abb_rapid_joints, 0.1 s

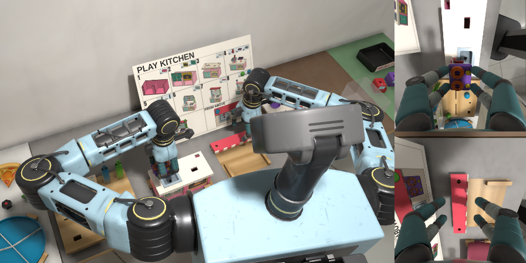R joints 71 28 -84 80 -106 84 36, 521 -118 75, 0 0 -100, -96 -27 0, 51, tips 19 -34 131, 19 34 131, -19 34 131, -19 -34 131. L joints 67 57 -76 127 77 -94 85, 371 178 144, 0 1 -100, -96 -28 0, 37, tips 18 26 131, 19 -27 131, -19 -27 131, -19 26 131. Torso joints 706. Base. Camera -221 255 1109, 58 -16 -80, -18 -98 7
T_ROB_R: MoveAbsJ [71.2,28.1,-84.0,80.2,-105.8,84.3,36.2], vmax, fine, tool0;
T_ROB_R: g_MoveTo 51.4;
T_ROB_R: Set_thumb [18.6,-33.7,131.0];
T_ROB_R: Set_index [18.6,33.9,131.2];
T_ROB_R: Set_middle [-18.6,34.0,130.9];
T_ROB_R: Set_ring [-18.6,-34.1,131.3];
T_ROB_L: MoveAbsJ [67.2,56.5,-75.7,127.5,77.1,-93.9,85.4], vmax, fine, tool0;
T_ROB_L: g_MoveTo 36.8;
T_ROB_L: Set_thumb [18.5,26.1,130.7];
T_ROB_L: Set_index [18.6,-26.9,130.8];
T_ROB_L: Set_middle [-18.6,-26.7,131.0];
T_ROB_L: Set_ring [-18.6,26.4,130.7];
Set_torso [705.6];
Set_base [0.0,0.0,0.0];

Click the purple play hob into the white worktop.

T_ROB_R: g_MoveTo 52.0;
T_ROB_R: Set_thumb [18.6,-34.0,131.1];
T_ROB_R: Set_index [18.6,34.3,131.3];
T_ROB_R: Set_middle [-18.6,34.5,130.7];
T_ROB_R: Set_ring [-18.6,-34.7,131.5];
T_ROB_L: MoveAbsJ [67.2,41.3,-78.1,120.1,73.3,-95.3,92.5], vmax, fine, tool0;
T_ROB_L: g_MoveTo 22.2;
T_ROB_L: Set_thumb [18.5,17.4,128.8];
T_ROB_L: Set_index [18.6,-11.8,127.2];
T_ROB_L: Set_middle [-18.6,-11.8,127.3];
T_ROB_L: Set_ring [-18.6,12.0,127.1];
Set_base [-0.2,0.1,0.0];
